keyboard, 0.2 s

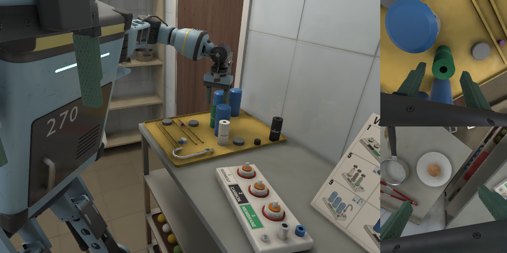R -121 104 221, 0 100 0, 30 0 95, 110. L 127 418 1081, 0 100 1, -91 0 41, 58. Base. Camera 536, 2 44 90, 100 -4 0

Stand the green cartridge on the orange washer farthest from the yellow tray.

L> f21
